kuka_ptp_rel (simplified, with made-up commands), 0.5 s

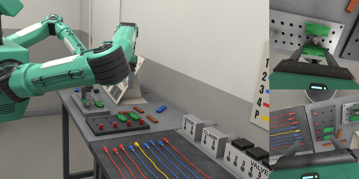R joints 127 61 -107 113 -67 98 -117, 489 -320 234, 0 0 -100, 20 98 0, 110. L joints 114 15 -114 111 107 -66 76, 466 -8 58, 0 0 -100, -20 -98 0, 79. Torso joints 600. Base. Camera -164 -1265 549, 57 77 -29, 81 -58 6

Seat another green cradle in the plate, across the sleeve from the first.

L: PTP_REL {A1 -0.94, A2 -0.03, A3 -0.73, A4 0.05, A5 -1.23, A6 0.71, A7 0.30}
L: GRIP(68.1)
